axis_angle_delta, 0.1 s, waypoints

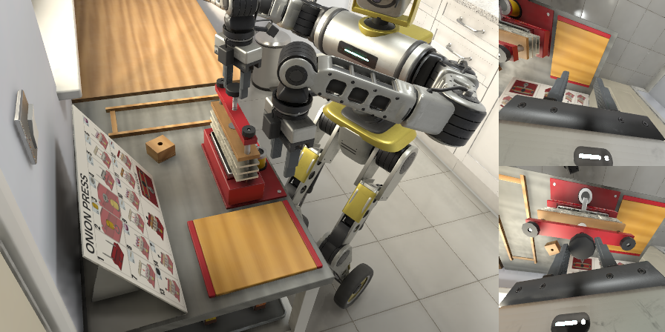R 408 -126 276, 0 0 -100, 3 100 0, 46. L 509 125 272, -1 0 -100, 34 94 0, 48. Base. Camera 990 494 801, -54 -51 -67, -73 68 6

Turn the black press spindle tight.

right position: 0.0 0.0 0.0; rotation: 0.00 0.00 -1.00 39.6; gripper: 4.2
left position: 0.0 0.0 0.0
base: 0.0 0.0 0.0
